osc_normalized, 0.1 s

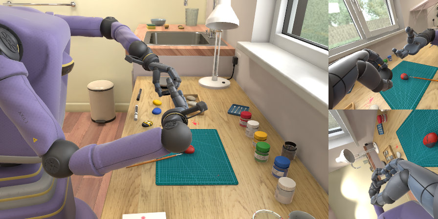R 558 -293 206, -7 81 58, 45 54 -71, 64, tips 17 0 106, 26 80 107, 7 80 107. L 568 -175 158, 4 -55 -84, -76 52 -38, 31, tips 17 -15 106, 26 -61 106, 7 -61 106. Camera 364 -975 471, 22 88 -42, 97 -23 1

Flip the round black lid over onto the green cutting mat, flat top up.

[-0.008, -0.090, 0.009, 0.000, 0.000, 0.000, -0.56, 0.000, 0.000, 0.000, 0.000, 0.000, 0.000, 0.000, 0.000, 0.000, 0.010, -0.035, -0.069, 0.098, 0.002, -0.013, 0.61, 0.000, 0.000, 0.000, 0.000, 0.000, 0.000, 0.000, 0.000, 0.000]
